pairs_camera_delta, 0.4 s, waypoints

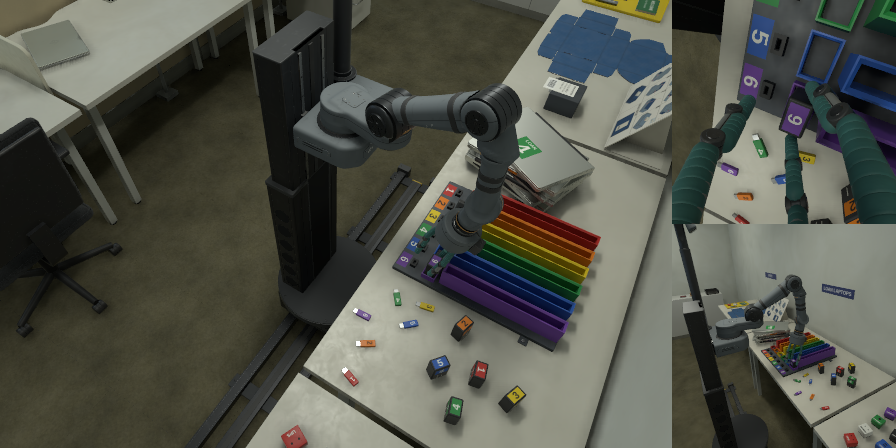R 264 97 1332, -24 47 85, 87 -28 40, 67. Base. Camera 1192, 0 -61 -79

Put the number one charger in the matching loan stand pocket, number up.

position x=+0 y=-6 z=-10 rotation rx=+0.0 ry=+0.0 rz=-0.1 grip=+1
